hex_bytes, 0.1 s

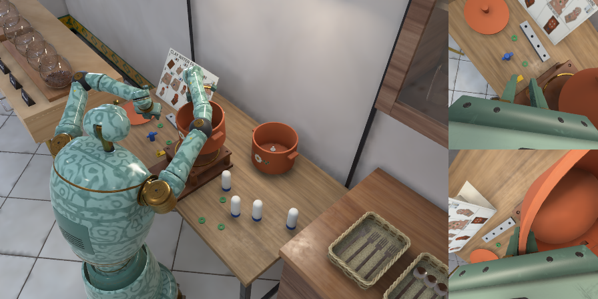R -137 1165 1391, 5 100 7, 23 6 -97, 9. L -346 1171 1353, 7 89 45, 99 0 -16, 26. Base. Camera 1429, -1 72 70, 100 1 0

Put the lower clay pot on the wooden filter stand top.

7B97D981F7ED7F5845FFF800800800800800800C3F800800800
